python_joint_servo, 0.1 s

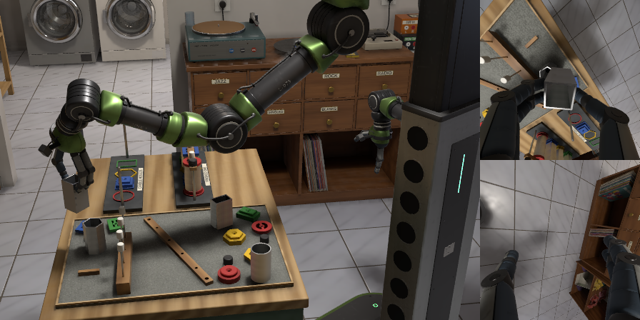R joints 15 -19 112 0 -102 0, 384 -302 730, 50 -14 -86, 83 -22 51, 126, tips 0 -75 146, 12 74 147, -12 74 147. L joints 73 48 68 32 -91 132, 334 845 1019, 0 0 -100, 96 29 0, 37, tips 0 26 145, 12 -27 147, -12 -27 147. Torso joints 604. Base. Camera -963 1337 1717, 71 -55 -44, -62 -79 -1
right.servo_j([0.267, -0.325, 1.947, -0.002, -1.780, -0.006])
right.gripper.move(0.126)
right.move_thumb(0.000, -0.075, 0.146)
right.move_index(0.012, 0.074, 0.147)
right.move_middle(-0.012, 0.074, 0.147)
left.servo_j([1.273, 0.844, 1.190, 0.564, -1.586, 2.302])
left.gripper.move(0.037)
left.move_thumb(0.000, 0.026, 0.145)
left.move_index(0.012, -0.027, 0.147)
left.move_middle(-0.012, -0.027, 0.147)
torso.move(0.604)
base.move(0.000, 0.000, 0.000)

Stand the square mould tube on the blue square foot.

right.servo_j([0.268, -0.325, 1.947, -0.002, -1.780, -0.007])
left.servo_j([1.155, 0.809, 1.234, 0.605, -1.644, 2.231])
left.gripper.move(0.022)
left.move_thumb(0.000, 0.012, 0.140)
left.move_index(0.012, -0.014, 0.144)
left.move_middle(-0.012, -0.014, 0.144)
